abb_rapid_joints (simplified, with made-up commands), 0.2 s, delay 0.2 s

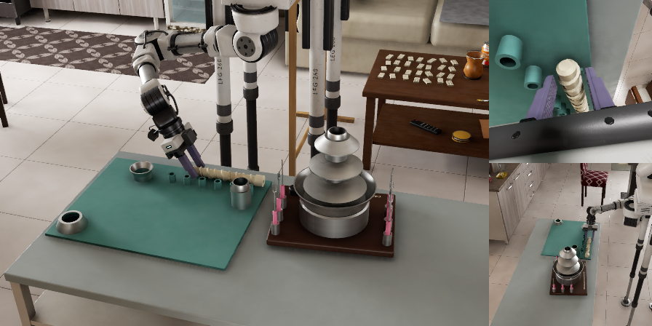R joints 102 80 -100 133 -80 75 119, 527 -88 31, 1 47 -88, -100 0 0, 40. Torso joints 667. Base. Camera 1972 572 1024, -80 -29 -53, -32 95 -4
MoveAbsJ [101.8,79.8,-99.8,132.7,-79.9,75.3,118.7], v10, fine, tool0;
g_MoveTo 40.4;
Set_torso [666.7];
Set_base [0.0,0.0,0.0];

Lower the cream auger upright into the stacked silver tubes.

MoveAbsJ [101.7,79.7,-100.2,132.4,-80.3,75.1,118.5], v10, fine, tool0;
g_MoveTo 0.4;
Set_base [0.1,0.0,0.0];
